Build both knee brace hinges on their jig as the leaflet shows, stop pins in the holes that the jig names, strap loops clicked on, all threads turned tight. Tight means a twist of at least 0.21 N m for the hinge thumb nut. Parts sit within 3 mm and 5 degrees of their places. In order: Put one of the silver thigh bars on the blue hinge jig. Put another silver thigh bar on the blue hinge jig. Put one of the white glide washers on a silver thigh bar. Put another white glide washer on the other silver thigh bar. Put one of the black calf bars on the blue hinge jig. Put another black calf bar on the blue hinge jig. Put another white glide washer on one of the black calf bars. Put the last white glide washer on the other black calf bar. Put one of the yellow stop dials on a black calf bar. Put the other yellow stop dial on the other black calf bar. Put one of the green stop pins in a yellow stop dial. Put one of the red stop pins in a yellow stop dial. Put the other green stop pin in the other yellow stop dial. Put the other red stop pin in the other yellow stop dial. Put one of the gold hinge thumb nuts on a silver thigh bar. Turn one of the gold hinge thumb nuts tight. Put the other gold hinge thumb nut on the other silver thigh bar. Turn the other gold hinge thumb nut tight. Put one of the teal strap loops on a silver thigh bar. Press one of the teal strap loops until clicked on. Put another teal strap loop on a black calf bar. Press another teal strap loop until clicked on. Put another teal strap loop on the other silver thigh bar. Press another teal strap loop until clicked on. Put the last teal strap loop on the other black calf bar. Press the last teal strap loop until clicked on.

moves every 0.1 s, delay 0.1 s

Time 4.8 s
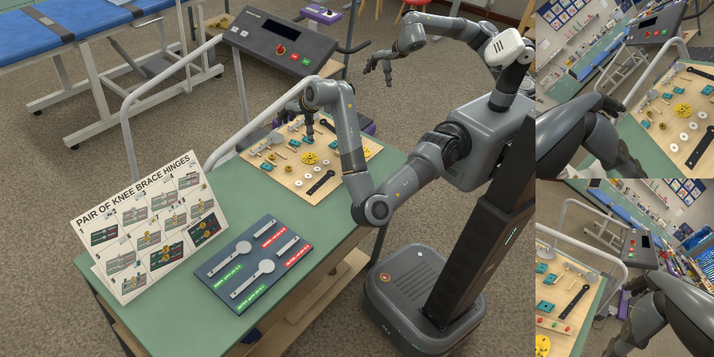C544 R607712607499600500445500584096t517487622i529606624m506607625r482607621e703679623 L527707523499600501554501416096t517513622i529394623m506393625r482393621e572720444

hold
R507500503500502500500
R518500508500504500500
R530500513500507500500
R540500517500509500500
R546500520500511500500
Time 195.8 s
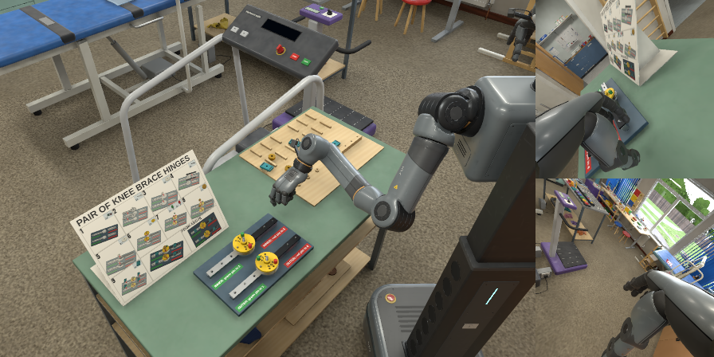C544 R706667575500600500534500594096t517487622i529606623m506607625r482607621e780633518 L515765501499600500580501560031t517486624i526422625m506456575r487460567e584714437

L507508558500514500500e485507531
L507508559501514500500e486506534
L507508559501513500500e487506536
L507508557501512499500e489505538
L507507552501510499500e492503536
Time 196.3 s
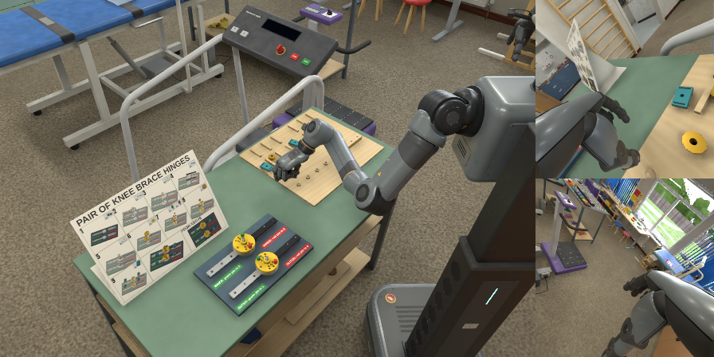C544 R706667575500600500534500594096t517487622i529606623m506607625r482607621e780633518 L519769534499600500593501537031t517486624i526422625m506456575r487460567e576718455

L506505544501507500500e494502533
L504505532500505500500
L502505521500503500500
L501503510501502500500
hold
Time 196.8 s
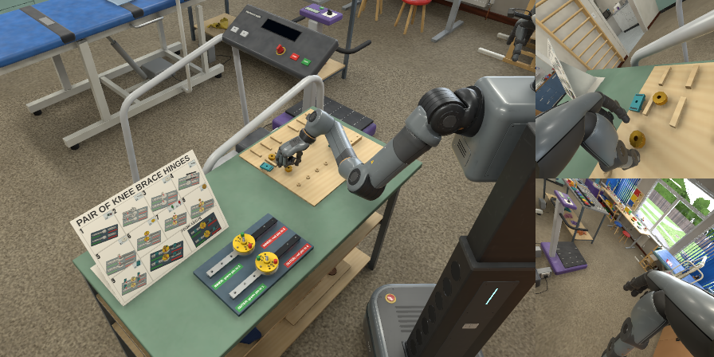C544 R706667575500600500534500594096t517487622i529606623m506607625r482607621e780634518 L522772553499600500596501527031t517486624i526422625m506456575r487460567e574719472

hold
hold
hold
L500500501e507504503
Le520511508
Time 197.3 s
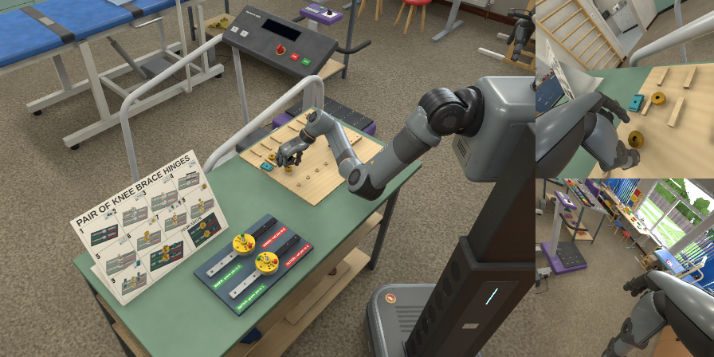C544 R706666575500600500534500594096t517487622i529606623m506607625r482607621e780634518 L522772553499600500597501526031t517486624i526422625m506456575r487460567e574719472

Le529515511
Le531515513
Le531513516
Le531510518
L500500500e531507519
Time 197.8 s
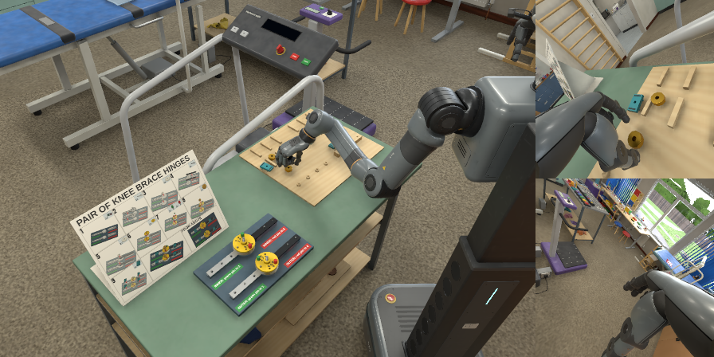C544 R706667575500600500534500594096t517487622i529606623m506607625r482607621e780634518 L522772553500600500596500526031t517486624i526422625m506456575r487460567e588726478

Le522504515
L501500500
hold
hold
L500506499t500498500i500503500e496500496
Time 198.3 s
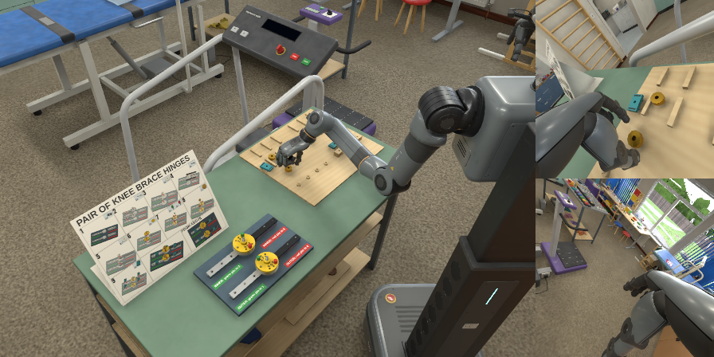C544 R706667575500600500534500594096t517487622i529606623m506607625r482607621e780634518 L522772553499600500596501526031t517486624i526422625m506456575r487460567e597728484

L500512499500499501500t500495500i500506500e492499493
L500512500t500495500e493499495
L500508500t500496500i500507500
L500504500t500496500i500507500
Lt500496500i500507500
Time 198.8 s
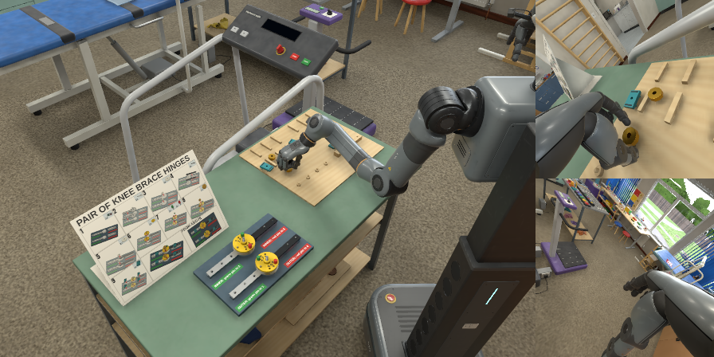C544 R706667575500600500534500594096t517487622i529606623m506607625r482607621e780634518 L522777553498600500596501527022t517481624i526429625m506456575r487460567e595728482

Lt500496500i500507499
Lt500496500i500507499
Lt500499500i500502500
Lt500493499i499507498m500500499r500500499
Lt501486496i499514495m500500497r500500497
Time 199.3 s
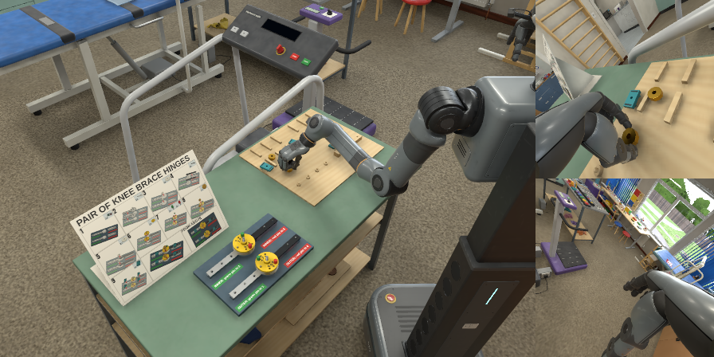C544 R706666575500600500534500594096t517487622i529606623m506607625r482607621e780634518 L522777553498600500596501527016t517478624i525435625m506456575r487460567e595728482

Lt502481495i499518493
Lm500500497r500500497
Lt504482496i498518494m500500497r500500497
Lt505482496m500500497r500500497
Lm500500497r500500497
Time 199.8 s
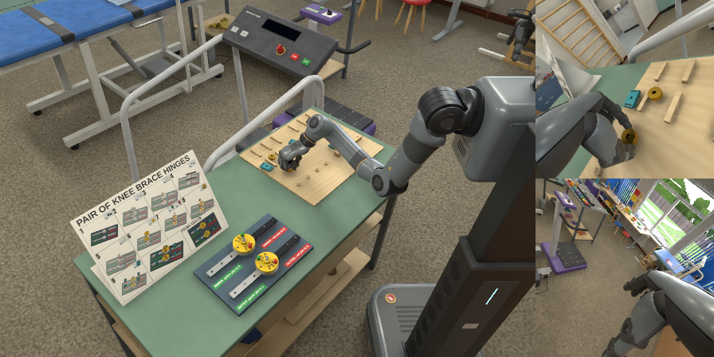C544 R706667575500600500534500594096t517487622i529606623m506607625r482607621e780634518 L522777553499600500596501527012t514475623i525438625m506456570r487460562e595728482

hold
Lm500500497r500499497
L500498499
L500489499t506482495m500500497r500499498
L499477498
L496465492500498500500
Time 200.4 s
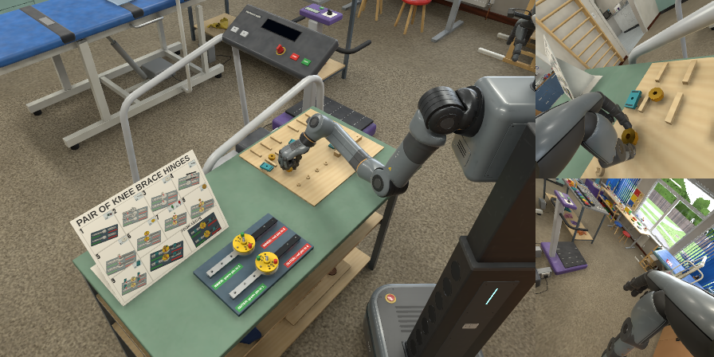C544 R706667575500600500534500594096t517487622i529606623m506607625r482607621e780634518 L522775552498600500596501527012t515475623i525438625m506456566r487459558e595728481

L492460481500495500500m500499498r500499499
L486465466500490500500
L481474453500484500500
L477486445500480500500
L476495442500477500500e495499487
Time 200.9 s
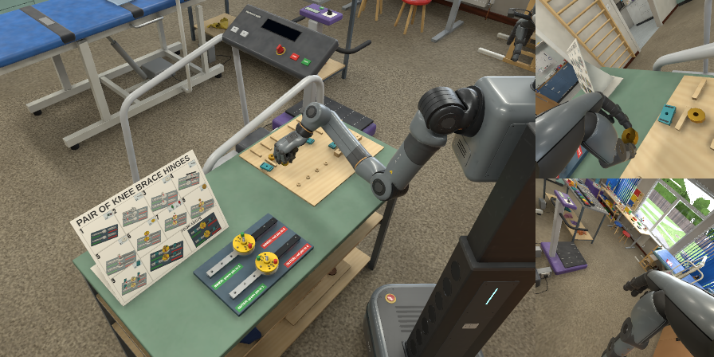C544 R706667575500600500534500594096t517487622i529606623m506607625r482607621e780634518 L516757538498600501591501541013t516475623i525437625m506455563r486457557e594728478

L476499442500475500500e493498490
L476499442500473500500e492497494
L476500442499472500500
L476500441499473500500
L476499442500473501500
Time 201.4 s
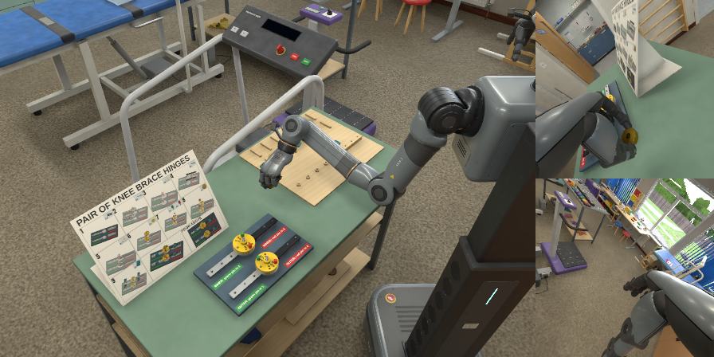C544 R706666575500600500534500594096t517487622i529606623m506607625r482607621e780633518 L502756506499600501561500579013t516475623i525437625m506455563r486457556e590727473

L477500442500474501500
L476500442500475500500
L477499443500477500500e474488493
L479499448499481500500e475487490
L481501455499485500500
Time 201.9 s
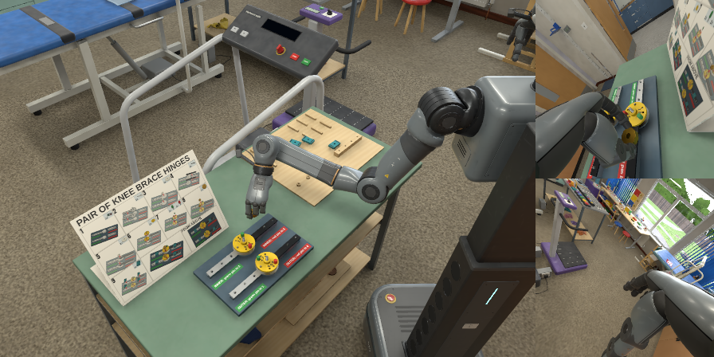C544 R706667575500600500534500594096t517487622i529606623m506607625r482607621e780634518 L489756474499600501517499599013t516475623i525437625m506455563r486457556e579722472

L486504466500490500500
L492505479500494501500t506482496i498519493
L497504490
hold
hold
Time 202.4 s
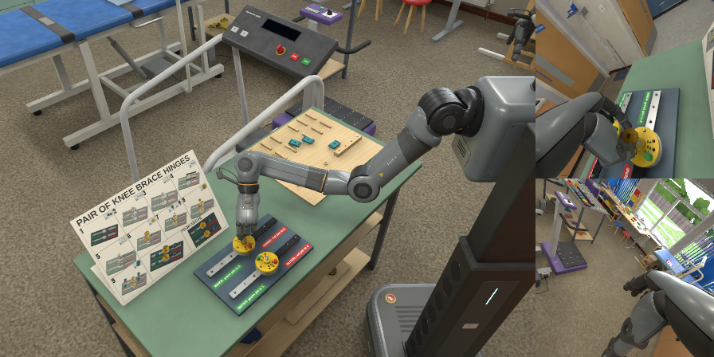C544 R706666575500600500534500594096t517487622i529606623m506607625r482607621e780634518 L482759458499600501499499600013t517476623i525437625m506455563r486457556e572718469

hold
hold
L501501500
L502503500
L502504500
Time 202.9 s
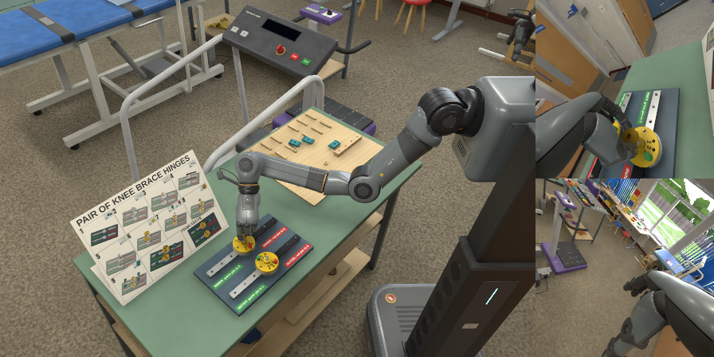C544 R706666575500600500534500594096t517487622i529606623m506607625r482607621e780634518 L482759458498600501499499600013t517476624i525438625m506455563r486457556e572718469

L501504500
L500505500
L500506500
hold
hold
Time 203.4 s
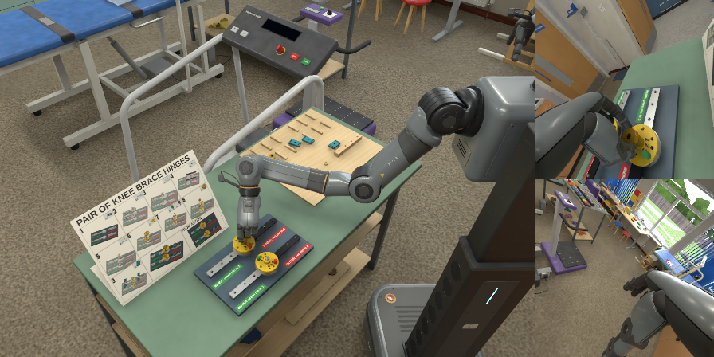C544 R706666575500600500534500594096t517487622i529606623m506607625r482607621e780634518 L482762458498600500499500600013t517476624i525438625m506455563r486457556e572718469

hold
Lt502489497i499511496
Lt501498500i500502500
Lt500501500i500499500
L500500500t500501500i500499500
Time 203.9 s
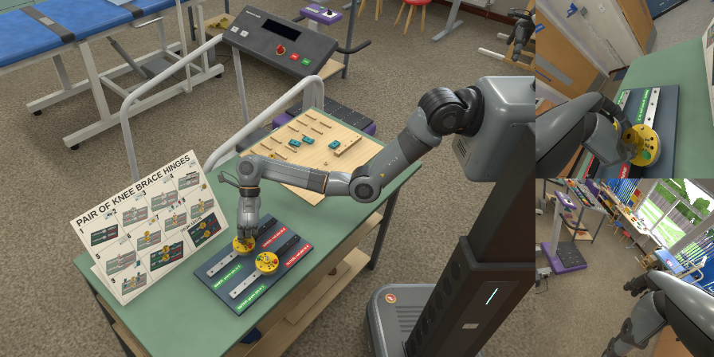C544 R706666575500600500534500594096t517487622i529606623m506607625r482607621e780634518 L482762458498600501499499600015t517477624i525436626m506455563r486457556e573718469

Lt500502500i500499500
Lt500502500i500498500
Lt500504500i501493500m500501503r500501503
Lt500501500i501494499m500500506r500502506
Lt500499500m500500506r500502507
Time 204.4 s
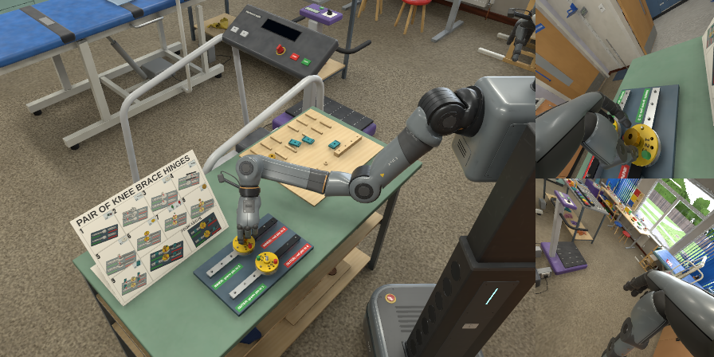C544 R706666575500600500534500594096t517487622i529606623m506607625r482607621e780634518 L482762458498600501499499600021t517481624i526431625m506455565r487458558e572718469

Lt500498500m500500506r500501506
Lm500500505r500500504
Lm500501505
hold
Lr500500501
